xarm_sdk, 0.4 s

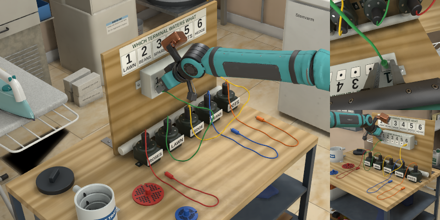R 782 -21 234, 70 -12 -70, 17 99 0, 24. Camera -120 1182 1144, 50 -67 -55, -82 -57 -5
arm.set_servo_cartesian([781.8, -20.6, 234.5, -179.9, 45.2, 170.3])
arm.set_gripper_position(189)

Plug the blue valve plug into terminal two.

arm.set_servo_cartesian([689.3, -30.3, 258.1, -179.9, 44.9, 169.8])
